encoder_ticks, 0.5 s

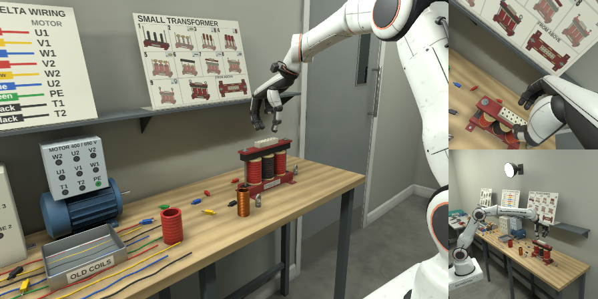R joints 19 26 75 7 57 -53, 754 -155 1092, -1 1 -100, 99 14 -1, 50, tips 21 31 176, 34 102 178, 9 102 178, -14 57 94, -30 55 84. Torso joints 496. Camera -58 477 1300, 84 -47 -27, -49 -87 -4
2267,2339,2896,2126,2697,1450,50,21,31,176,34,102,178,9,102,178,-14,57,94,-30,55,84,496

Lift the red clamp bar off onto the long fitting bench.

2268,2345,2910,2138,2670,1450,51,21,31,176,34,102,178,9,101,178,-14,57,94,-30,55,84,496
